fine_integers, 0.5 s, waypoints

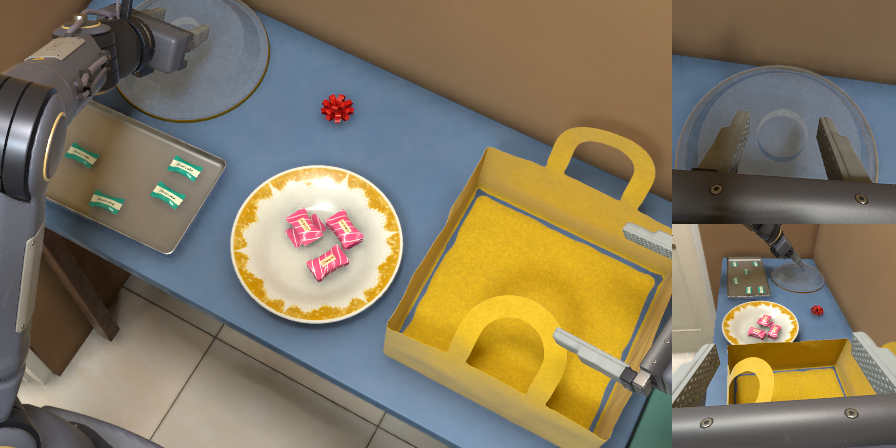R 503 -232 289, 8 93 -37, 99 -1 17, 110. L 610 402 74, 75 13 -65, 17 -98 0, 55. Camera 98 -222 1124, 34 25 -91, 58 -81 0
50283,-23179,28934,-14393,-15981,-11629,11000,60953,40153,7364,-27782,-2417,-12808,5538

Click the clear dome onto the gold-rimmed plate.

50292,-23174,28933,-14389,-15990,-11636,11000,61556,40164,5350,-27776,-2419,-12812,5538
